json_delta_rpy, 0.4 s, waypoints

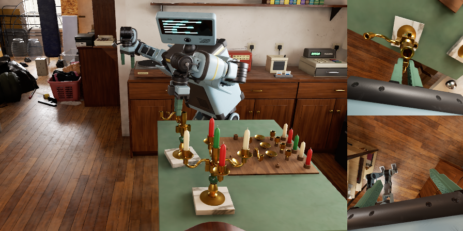R 320 -388 234, 0 0 -100, 0 -100 0, 110. L 591 457 228, 6 -2 -100, 36 93 0, 12. Base. Camera 1362 1376 702, -58 -72 -38, -78 63 1

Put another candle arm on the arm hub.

{"right": {"position": {"x": -0.1, "y": -0.1, "z": -0.1}}, "left": {"position": {"x": -0.2, "y": 0.1, "z": -23.2}, "rotation": {"roll": -0.1, "pitch": -0.1, "yaw": 0.1}, "grip": 0.00}, "base": {"forward": -0.1, "left": 0.0, "turn_left": 0.0}}
